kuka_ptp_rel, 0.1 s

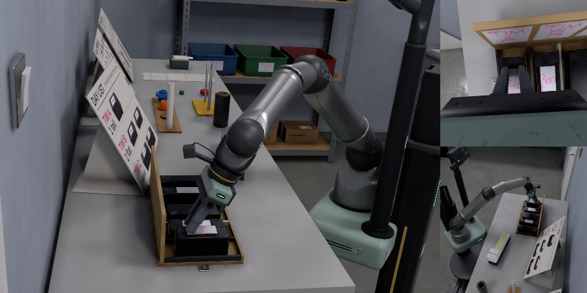R joints -61 42 34 71 -48 60 64, 222 672 877, 34 28 -90, 64 -77 0, 18. Torso joints 332. Base. Camera -316 1559 1472, 44 -82 -37, -86 -50 8

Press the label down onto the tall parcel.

PTP_REL {A1 0.04, A2 -0.06, A3 0.08, A4 -0.14, A5 0.12, A6 0.14, A7 -0.16}
GRIP(12.6)
